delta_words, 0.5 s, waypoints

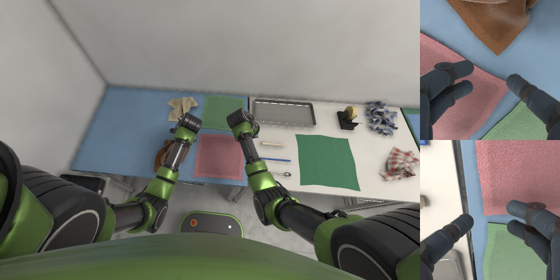R 179 849 441, -3 99 14, -100 -3 1, 34, tips 0 -26 146, 12 25 147, -12 25 147. L -106 839 448, 0 100 0, -38 0 92, 34, tips 0 26 146, 12 -25 147, -12 -25 146. Base. Head 6 63. Camera 1753, 0 89 45, 100 0 0

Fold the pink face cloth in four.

R left 2 down 5 away 6 tipnear 7 ccw 21 tipright 3 close 1t500500500i500500500m500500500 L right 14 down 7 away 12 cw 7t500500500i500500500m500500501 B500500500 E501500
